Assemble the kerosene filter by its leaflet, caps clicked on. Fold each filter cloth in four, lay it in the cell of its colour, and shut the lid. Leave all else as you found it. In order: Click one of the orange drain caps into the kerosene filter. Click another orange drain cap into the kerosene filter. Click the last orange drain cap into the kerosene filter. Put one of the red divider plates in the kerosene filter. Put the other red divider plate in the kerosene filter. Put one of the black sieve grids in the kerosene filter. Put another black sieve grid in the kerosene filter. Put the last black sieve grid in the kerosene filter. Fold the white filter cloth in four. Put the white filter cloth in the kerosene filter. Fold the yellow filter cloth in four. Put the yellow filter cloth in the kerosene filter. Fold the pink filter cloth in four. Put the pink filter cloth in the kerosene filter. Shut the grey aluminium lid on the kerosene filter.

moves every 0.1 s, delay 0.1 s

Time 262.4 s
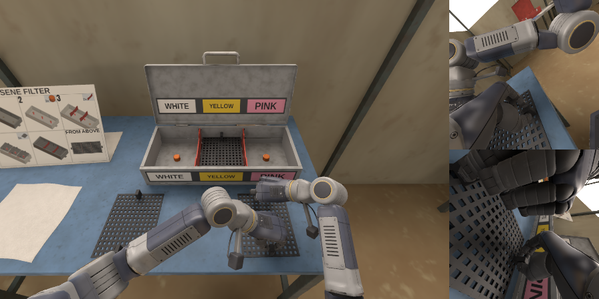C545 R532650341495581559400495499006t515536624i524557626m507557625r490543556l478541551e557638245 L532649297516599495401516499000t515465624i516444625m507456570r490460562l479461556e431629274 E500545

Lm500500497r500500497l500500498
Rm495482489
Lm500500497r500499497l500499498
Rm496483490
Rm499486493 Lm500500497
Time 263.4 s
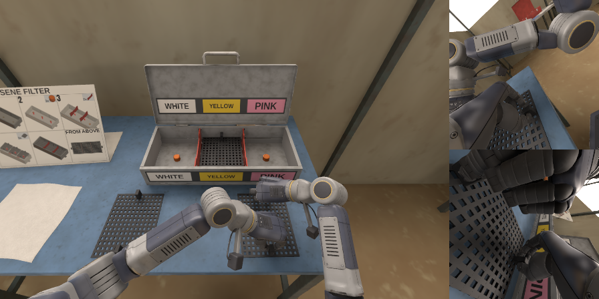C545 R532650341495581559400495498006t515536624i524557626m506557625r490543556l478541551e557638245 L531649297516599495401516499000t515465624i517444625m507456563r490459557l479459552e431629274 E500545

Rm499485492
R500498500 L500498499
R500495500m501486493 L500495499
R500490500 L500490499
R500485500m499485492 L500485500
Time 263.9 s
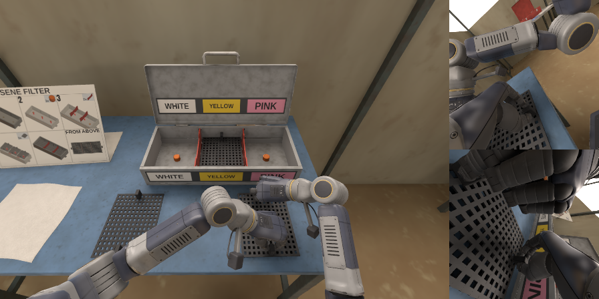C545 R532649341495581559400495498006t516536624i524557626m506557625r490543556l478541551e558638245 L532648297516599495401516499000t515465624i517444625m507455562r490458556l478458551e431629274 E500545

R501479501m498484491 L500479500
R501473501 L501472500
R501469501m502487494 L501469500
R500467501t505533484m503489494 L501468500e503484524
R500467502i497484493m502487494 L501467501
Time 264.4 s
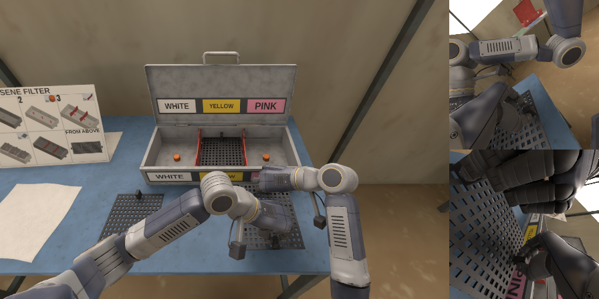C545 R533636341495581559400495498006t515536624i524557626m505557625r490543556l478541551e562637251 L532634298516599495401516499000t515465624i517444625m507455562r490458556l478458551e433625282 E500545

R501468502m499485492 L501468502
R502474507 L501473507
R503482516t504532484i496485494m500485492 L502482516
R504490524m502487493 L504490524
R505495529 L505495529
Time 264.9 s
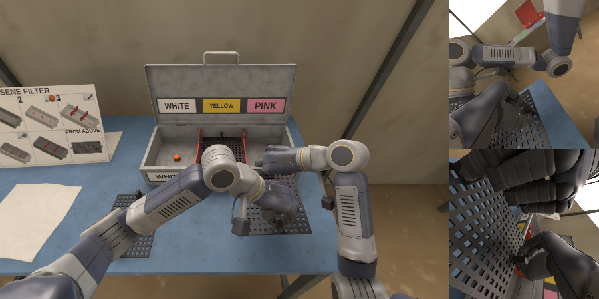C545 R534622347495581559400495499006t516536624i526557626m505557625r490543556l478541551e568632264 L533621303516599495401516499000t516465624i517444625m507455562r490458556l478458551e435616293 E500545

R505497531t503532485m499485492 L505497531500501500500
R505496531 L504497531
R505496530 L504496530
R505496530501501500500m501486493 L505496530
R505497531 L505497530e508485512
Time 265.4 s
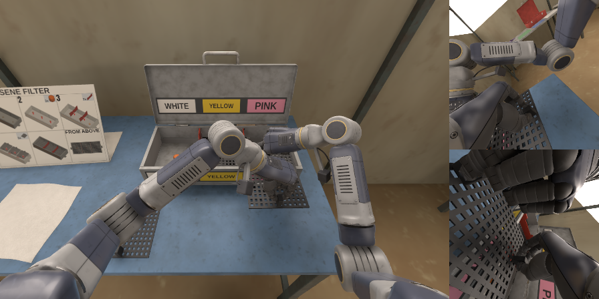C545 R537620364495581559400495499006t516536624i526557626m503557625r490543556l478541551e572625276 L536619320515599494401515500000t516465624i517444625m507455562r490458556l478458551e439609299 E500545

R505497531 L504498530e508484511
R504498531 L503499531
R503499530 L503499530
R503500530 L503500530
R503499531 L503500531
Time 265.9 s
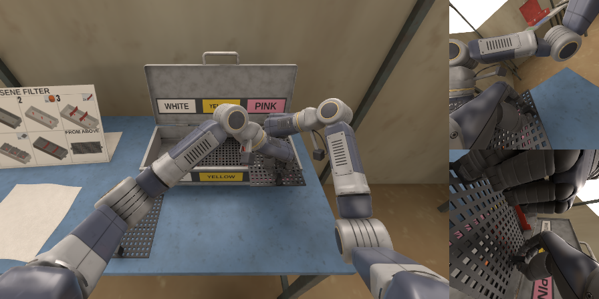C545 R540620381495581559400495499006t516536624i526557626m504558625r490543556l478541551e573616287 L539619338515599494401516500000t516465624i517444625m507455562r490458556l478458551e445602304 E500545

R503499531i494484493 L503500531
R503500531 L503500530
R503500530 L503500529
R502499529t503532485i497482492 L503500528
R502502523 L502503522
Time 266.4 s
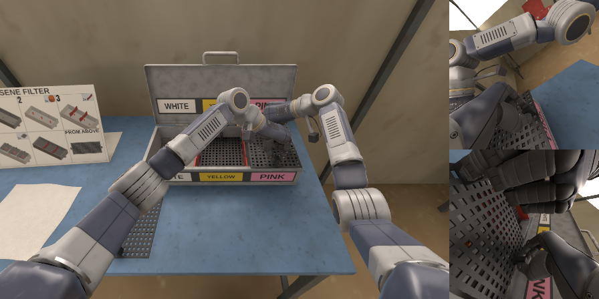C545 R543621399495581559400495499006t515536624i523557626m504558625r490543556l478541551e571603298 L542619355516599494401516500000t515465624i517444625m507455562r490458556l478458551e454593308 E500545

R501507514 L501508513
R500509506i494484493 L499510505
R499507501 L498507501
R499504499501500499500 L499504498
L499502497
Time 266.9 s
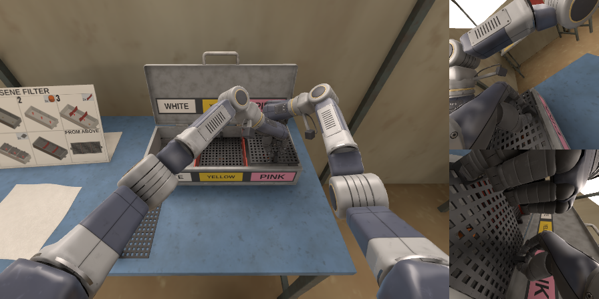C545 R543624405495581559400495499006t516536624i525557626m504557625r490543556l478541551e569596303 L542623361516599495401516500000t515465624i517444625m507455562r490458556l478458551e459589309 E500545

Ri496482492m501485492
hold
hold
R499500498t501533484i493485493
L498501498
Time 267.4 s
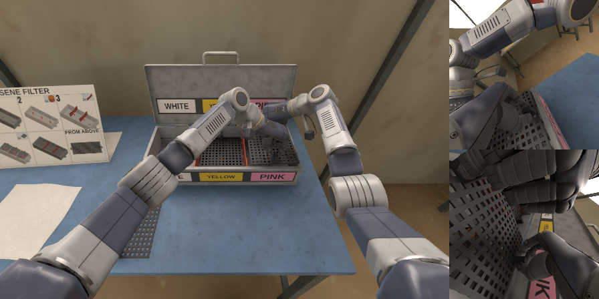C545 R543625405496580559400496500006t517536624i529556625m505557625r490543556l478541551e569596302 L543624361516599495401516500000t516465624i517444625m507455562r490458556l478458551e459589309 E500545

R499502497500500500500 L498503497
R499503497i494483492 L498504497
R499505498 L499506497
R499507499 L499507498
R499508498 L499508498
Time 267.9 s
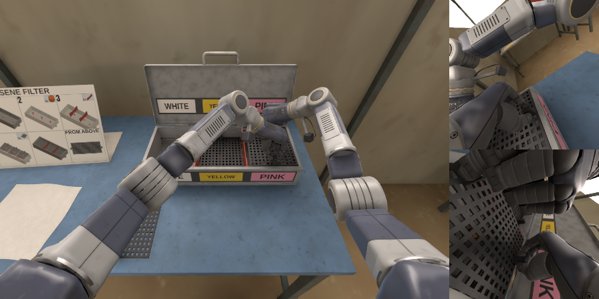C545 R543627404496580559400495500006t515536624i525557625m504557625r490543556l478541551e569598302 L542627361516599495401516500000t515465624i517444625m507455562r490458556l478458551e459590308 E500545

R499507498 L499507498
R499506499 L499506498
R499505499t502532485i495482492 L499505498
L499503498t505473488r500499500
R499501498 L499501497
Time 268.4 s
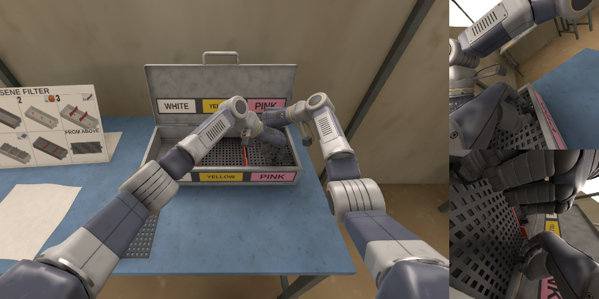C545 R543631404496580559400495500006t515536624i524557626m504557625r490543556l478541551e568599301 L542630361516599495401516500000t515465624i517444625m507455562r490458556l478458551e459592308 E500545

hold
R499499499
L499499498
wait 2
R499499499 L499500498
R499500499 L499501498
R499502499 L500502497
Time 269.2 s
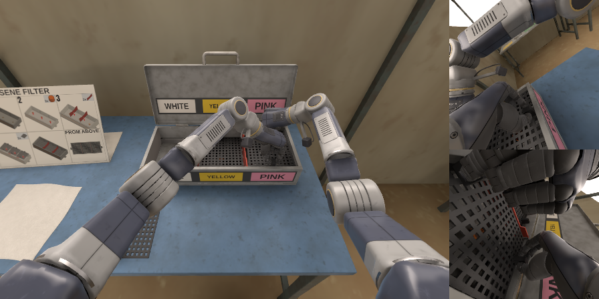C545 R543632404496580559400495500006t515536624i523557626m504557625r490543556l478541551e568599301 L542631361516599495401516500000t516465624i517444625m507455562r490457556l478458551e460592307 E500545

R499504499 L500504497
R499506499 L499506497
R499509499 L499508498
R499512499 L500509498
R500515500 L500509499
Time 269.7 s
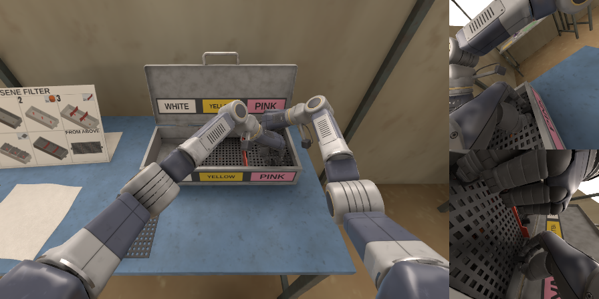C545 R543633405496580560400495499006t515536624i523557625m504557624r490543556l478541551e568600302 L542634361516599495401516500000t515465624i517444625m507455562r490457556l478458551e460593308 E500545

R500518501t501532485i497481492 L500509499
R500519501t504533484i497482493 L500509499
R499509500 L500507499
R500508500 L499506498
R500505500 L499504499
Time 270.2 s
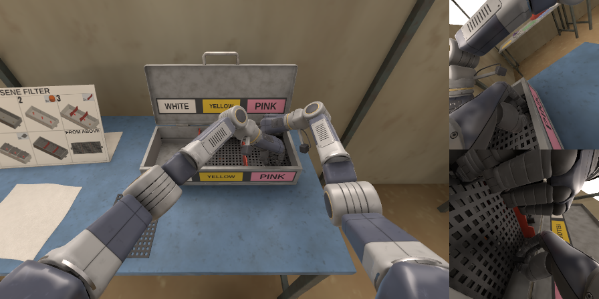C545 R543639404496580560400495500006t516534625i526555626m505555623r490543556l478541551e567601301 L543638361515599495401515500000t516464624i517444625m507455562r490457556l478458551e461594307 E500545

R499503500 L499503499e499498501
hold
hold
Rt505535483i495483492
hold
R500501501499499500500t503527489i495487495m501490496 Lt504480493i503520491
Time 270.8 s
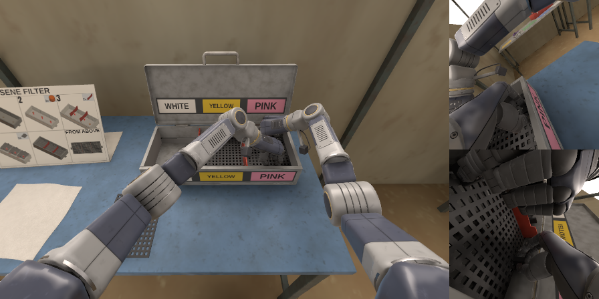C545 R543640404496580560400495499006t515535625i526555626m505556624r490543556l478541551e567601301 L542640361516599495401516500000t516465624i517444625m507455562r490457556l478458551e461594307 E500545

Rt501510497i497496499m500497499 Lt501493498i501507498
R500501500500500500500t499499500i499501500m499501500 Lt500501500i499499500
Rt499498500i500502500m499502500 Lt499502500i499498500
Rt500497500i500503500m499503500 Lt500503500i499497500
Rt500496499i500504499m499504500 Lt500504500i499496500
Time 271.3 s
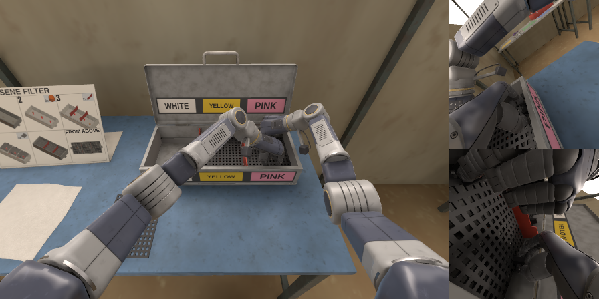C545 R543640404495581559400495499010t515532625i525557626m505557623r490543556l478541551e567600302 L543640361516599495401516500003t516467624i517442626m507455562r490457556l478458551e461594307 E500545

Rt500491499i500511499m500513501r500498504l500500503 Lt500509500i499490499m500501505r500501502l500502504
Rt500494500i499510500m501516503l500499503 Lt500506500m500501504r500502506l500501503
Rm501518503r500498507l501498506 Li499494500m500501507r500500505l501502506
Ri499502500m502514503r500500504 Lm500500506r500501503l500500503
Rm502510502r500500502l500500503 L499499499m500500506r500500502l500500503
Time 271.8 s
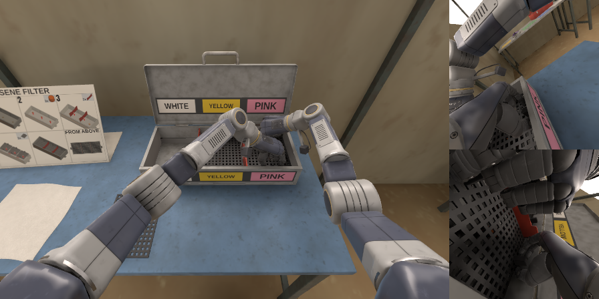C545 R543640404495581559400495499029t515525624i524569626m506570624r490541560l478540555e566600302 L542640361516599495401516500015t516474624i516432625m507456567r490459561l478460555e461594307 E500545

Rt500501500r500500502l500500502 Li500501500m500501503r500500502l500500502
Rm500503501 Lm499500502r500500502
Rm499500501r500500502 L499495498m499500502r500500502
Rm499499501r500500502l500500501 L499490498r500500502l501500501
Rm499498501 L499483499m500500501r500500502
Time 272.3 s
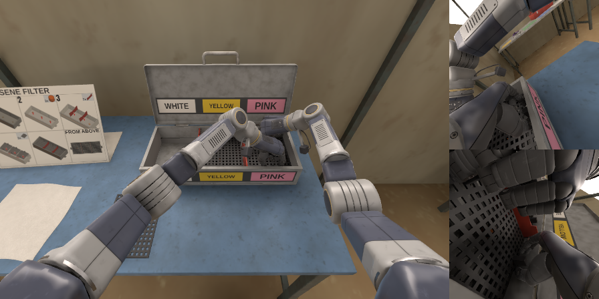C545 R543640404495581559400495499033t515525625i524569625m508578626r490541564l478539559e566599302 L543639361516599495401516500015t515475624i515431626m506457573r490459564l478460558e460594307 E500545

Rm499497500 L498475499r500501501
Rm498496500 L497468498r500501501l500501501
Rm498495500 L494466497501500500500
R500496499m498494499 L482474494503500501500
R500493499 L469485490505500501500e464511499
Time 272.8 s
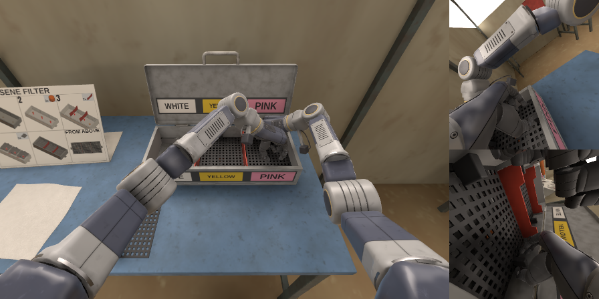C545 R543640404495581559400495498032t515525625i524569625m507576626r490541566l478540559e567599302 L542626360516599496401516500015t515475624i515431626m506457574r490460566l479461560e458591309 E500545

R500487498m499495499 L460493487506500501500
R499481497 L457496486506500501500
R499475496e507495501 L457497486506500501500
R499471495 L458497486506500501500
R499471492 L458497486506500501500
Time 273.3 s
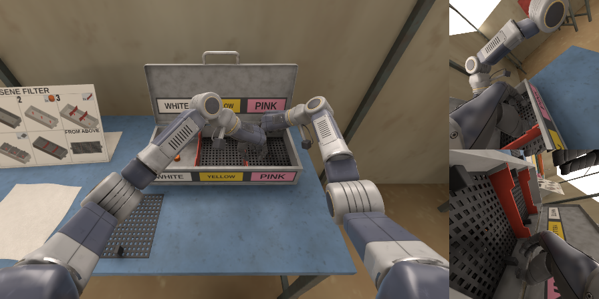C545 R543633403495581559400495499029t515525625i524569625m506569625r490541566l478540559e569599301 L521621355514599507401514501015t515475624i515431626m506457574r490460566l479461560e436600305 E500545

R497474489499500500500m501499500 L458497486507500501500
R493482483497500500500 L458497486507500502500
R490489477496500501500 L458497486506500502500e472510480
R488494472496500501500 L458497487506500502500e473509479
R486496471496499501500 L458498487506500501500e476511476
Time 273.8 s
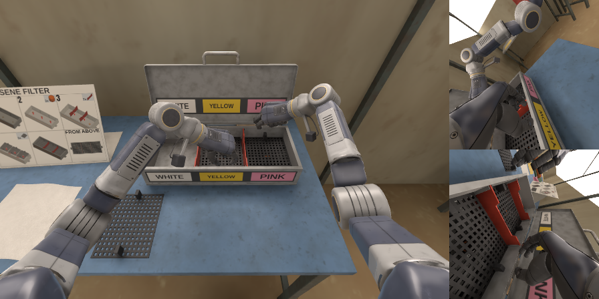C545 R540621397495583556400495499028t515525625i524569625m506568625r490541566l478540559e571602299 L498619349512597520401512502015t515475624i515431626m506457574r490460566l479461560e419609294 E500545

R486497471495499501500 L457500489507500501500
R487497471495500500500 L457501491507500502500
R486497470495500500500 L457503493506500502500
R486497470495499501500 L457504494506500502500
R487497471495499501500 L457504494507500501500
